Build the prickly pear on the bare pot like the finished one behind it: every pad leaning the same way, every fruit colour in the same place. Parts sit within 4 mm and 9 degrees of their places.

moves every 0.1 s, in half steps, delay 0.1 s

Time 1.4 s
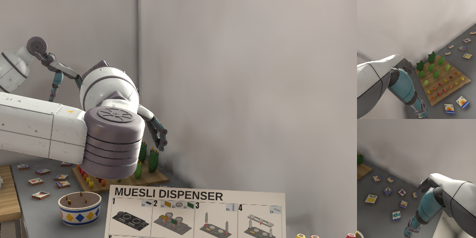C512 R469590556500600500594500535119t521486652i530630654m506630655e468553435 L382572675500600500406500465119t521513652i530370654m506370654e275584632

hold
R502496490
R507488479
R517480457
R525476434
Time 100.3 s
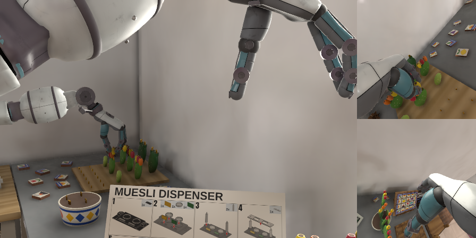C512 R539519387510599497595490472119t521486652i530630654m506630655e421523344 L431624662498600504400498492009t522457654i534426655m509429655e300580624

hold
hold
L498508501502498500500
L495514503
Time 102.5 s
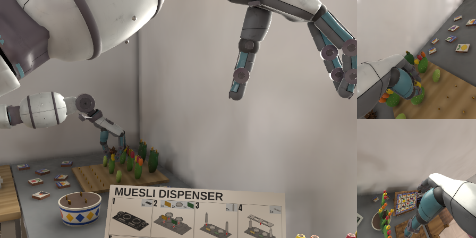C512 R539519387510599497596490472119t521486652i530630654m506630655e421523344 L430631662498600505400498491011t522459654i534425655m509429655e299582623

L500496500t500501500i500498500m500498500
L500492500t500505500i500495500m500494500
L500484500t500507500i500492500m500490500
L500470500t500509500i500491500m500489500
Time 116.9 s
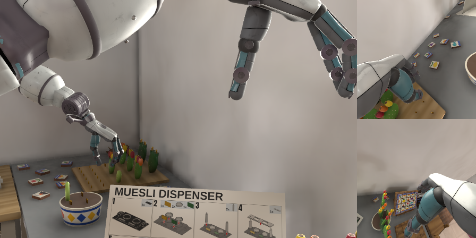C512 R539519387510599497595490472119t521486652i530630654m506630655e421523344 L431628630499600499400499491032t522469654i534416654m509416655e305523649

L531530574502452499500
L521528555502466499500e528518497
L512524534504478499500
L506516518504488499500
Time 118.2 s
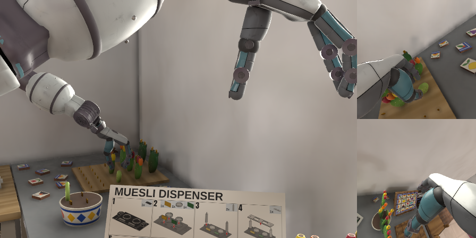C512 R539519387510599497595490472119t521486652i530630654m506630655e421523344 L438639645499600500409500458026t522465654i534418655m509419655e313529647

L502542499500500500500t500494500i499507500m500506500
L500534500t500495500i500507500m500506500
L500524502t500495500i500506500m500506500
L500514502t499495499i500507499m500506499
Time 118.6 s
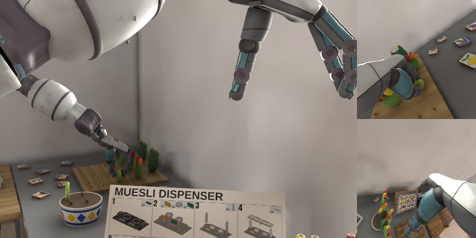C512 R539519387510599497596490472119t521486652i530630654m506630655e421523344 L438647645499600500409499458012t522459654i534426655m509426655e315533646

L500508500t499495499i500507499m500506499
Lt500498499i499502499m500501499
Lt501494498i499502499m500502499
Lt501490497i499503498m500503498
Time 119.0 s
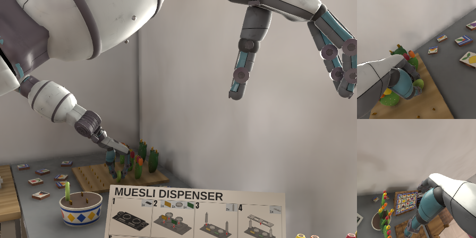C512 R539519387510599497595490472119t521486652i530630654m506630655e421523344 L438647645499600500409500458010t521458653i534428655m509428654e315533646

Lt501490497i499505498m500504498
L500498500
L500484498
L499468496
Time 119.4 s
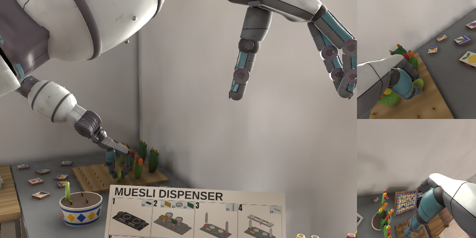C512 R539519387510599497596490472119t521486652i530630654m506630655e421523344 L438647645499600500409499458008t522457653i534428655m509428654e315533646

L497452487500498500500e488474505
L495444472
L492442442500494500500
L486448414500490502500
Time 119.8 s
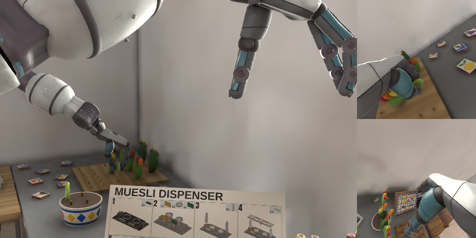C512 R539519387510599497595490472119t521486652i530630654m506630655e421522344 L437635639500600500410500456008t522457653i534428654m509428654e311528647

L483450393500490500500
L482452380500488500500e504496501
L478458371498488501500e516502500
L477460369498488501500e528508497
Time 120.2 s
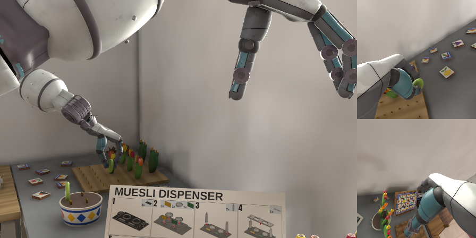C512 R539519387510599497595490472119t521486652i530630654m506630655e421523344 L432625614500600500414500448008t522457653i534428655m509428654e311528648

L473468370500486502500e534516494
L470472371500486500500e546522491
L462482369500488502500e552530488
L456490372500488502500e560536484
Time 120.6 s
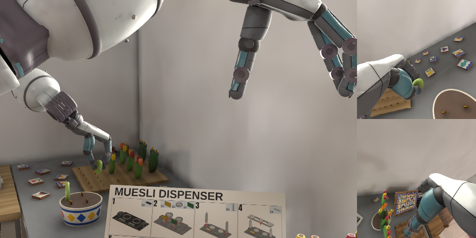C512 R539519387510599497596490472119t521486652i530630654m506630655e421523344 L425618586501600499420500440008t522457653i534428654m509428654e319533646

L452496377500488500500e561542478
L446510386500488502500e560550474
L453524408500490502500e552552474
L463534433500494502500e539548475
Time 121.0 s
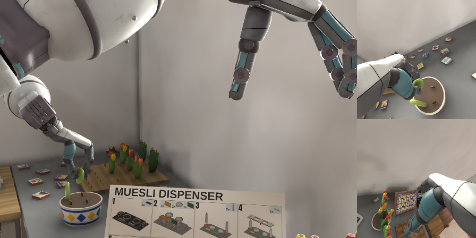C512 R539519386510599497595490472119t521486652i530630654m506630655e421523344 L414619563501600499425501433008t522457653i534428654m509428654e331542641

L477538461e523536481
L488534483500498502500e511522488
L496522493
L499510498
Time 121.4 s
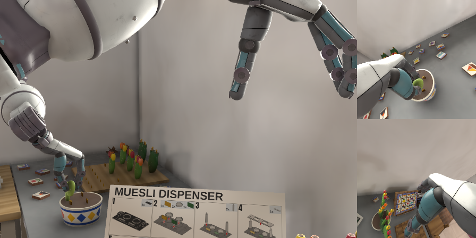C512 R539519387510599497595490472119t521486652i530630654m506630655e421523344 L411626557501600499427500432008t522457653i534428655m509428654e334548638

L500504500
L500502500
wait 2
Lt502491498
hold
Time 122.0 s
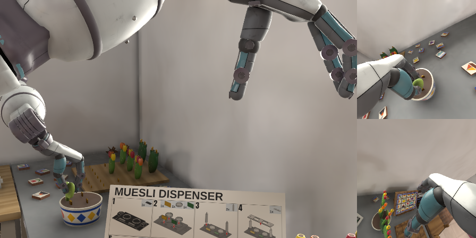C512 R539519387510599497596490472119t521486652i530630654m506630655e421523344 L411626557500600499427500432008t522457653i534428655m509428654e334548638

hold
L505500495502498500500
L509502490
L507506489502498500500
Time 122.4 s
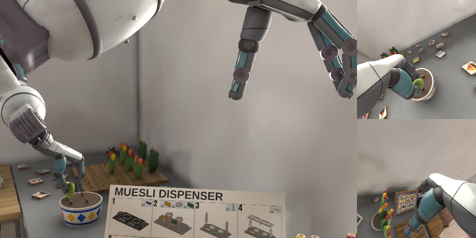C512 R539519387510599497595490472119t521486652i530630654m506630655e421523344 L411626557500600500427500431008t522457653i534428655m509428654e336549637

L503506497
L500506500
L500508502
L500512502
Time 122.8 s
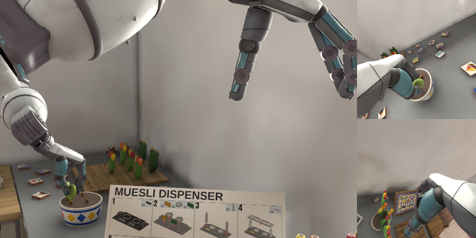C512 R539519387510599497596490472119t521486652i530630654m506630655e421523344 L412628556500600500428500431008t522457653i534428655m509428654e337550636

L501512504
L500514502
L500516500
L500518500
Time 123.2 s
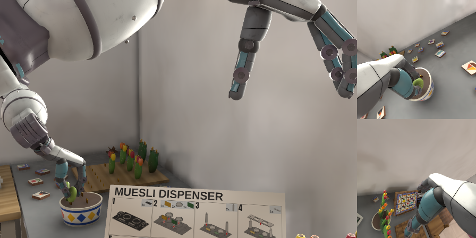C512 R539519387510599497596490472119t521486652i530630654m506630655e421523344 L412630556500600500428500431008t522457653i534428655m509428654e336552636

L500514500
hold
hold
hold
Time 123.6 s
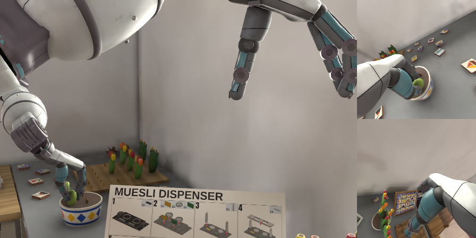C512 R539519387510599497595490472119t521486652i530630654m506630655e421523344 L412633556500600500428500431008t522457653i534428655m509428654e336553636

hold
hold
L500504500t501495499i500503500m500502500
Lt501500500i500501500m500501500
Lt500501500i500499500m500499500
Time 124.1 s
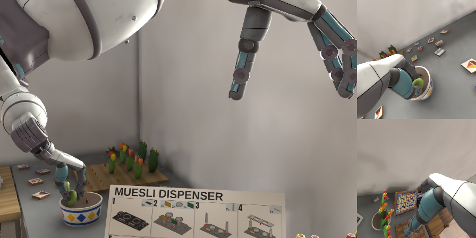C512 R539519387510599497595490472119t521486652i530630654m506630655e421523344 L412633556500600500428500431009t522457653i534427655m509428655e336553636

Lt500501500
Lt500501500i500499500m500499500
L500498500i500498500m500498500
L500494500t500505500i500495500m500494500
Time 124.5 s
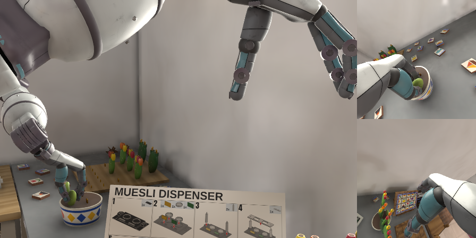C512 R539519387510599497596490472119t521486652i530630654m506630655e421523344 L412633556500600500428500431012t522459653i534426655m509426654e336553636

L500486500t500508500i500492500m500491500
L500474498t500510500i500490500m500490500e505484503
L500462500e507478506
L503454505
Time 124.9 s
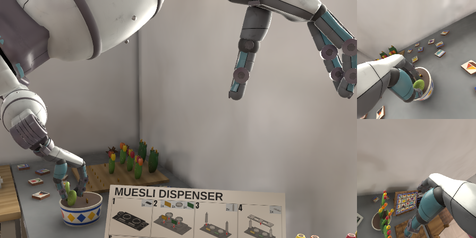C512 R539519387510599497595490472119t521486652i530630654m506630655e421523344 L412627556501600500428501431032t522468653i534416655m509416654e337550636

L505454512501502502500
L519450532503506503500
L530454553503508505500
L542458579505510505500e475442525
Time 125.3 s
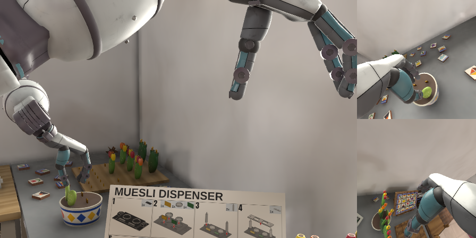C512 R539519387510599497595490472119t521486652i530630654m506630655e421523344 L416618563498600502425500434034t522469653i534415655m509415654e334543640

L551460595506512508500e471438526
L552466608508512508500e466444522
L550472613509514506500e462452519
L545480618509514506500e459460517
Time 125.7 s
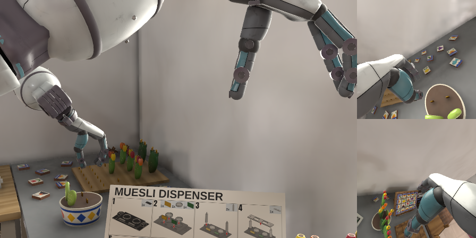C512 R539519387510599497595490472119t521486652i530630654m506630655e421523344 L427611585493599509419500441034t522470653i534415655m509415654e328531645

L538486621507512504500e460468513
L531492623506510501500e458472510
L524502626505508503500e461480509
L522504627506506501500e466484506
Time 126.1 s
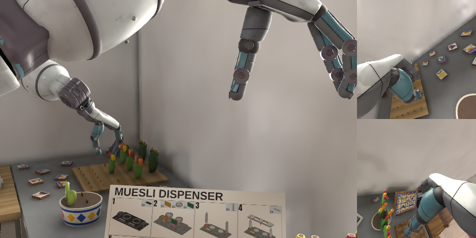C512 R539519387510599497596490472119t521486652i530630654m506630655e421523344 L434609612490598514415499448034t522470653i534415655m509415654e319525647

L522508625504506501500e472486505
L522510625504506501500e481490503
L524508626504504501500e489494503
L527506624504504499500e498494501
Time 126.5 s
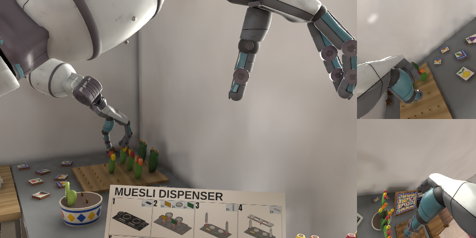C512 R539519387510599497595490472119t521486652i530630654m506630655e421523344 L440610640489598517413499451034t522470653i534415655m509415654e315522648

L527510624504506501500e506498500
L529506625504506501500e515498498
L529508625504504501500e523502498
L529510623504504499500e532506496
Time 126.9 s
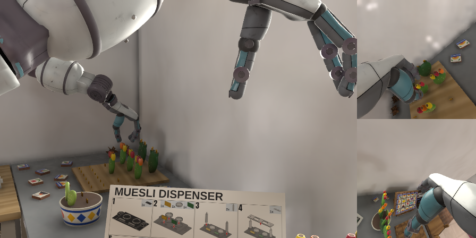C512 R539519387510599497595490472119t521486652i530630654m506630655e421523344 L446612667488597520411498455034t522470653i534415655m509415654e319522648

L529512623504504499500e539508493
L532510621506504500500e548508491
L527518614506504501500e557514487
L525520599504504501500e557518485
